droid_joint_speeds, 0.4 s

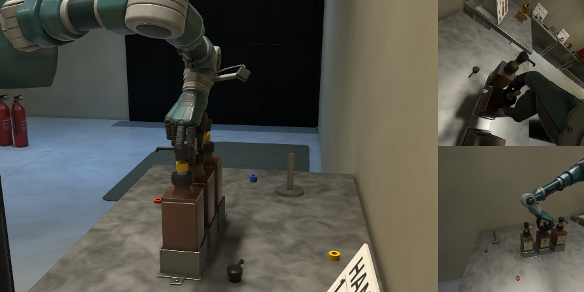R joints 103 58 -123 120 -88 105 12, 361 -289 202, 1 0 -100, -66 -75 0, 32, tips 13 25 123, 24 74 125, 5 70 124, -10 40 63, -21 39 57. Torso joints 734. Base. Camera 46 -1263 506, 34 90 -27, 93 -36 0

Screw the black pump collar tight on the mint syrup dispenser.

[-0.11, 0.26, 0.14, -0.49, 0.87, -0.32, 1.31, 0.82, -0.002, -0.028, 0.020, 0.002, 0.013, 0.005, 0.001, 0.014, 0.008, 0.000, 0.000, -0.012, 0.001, 0.002, -0.009, 0.002, 0.000, 0.000, 0.000]
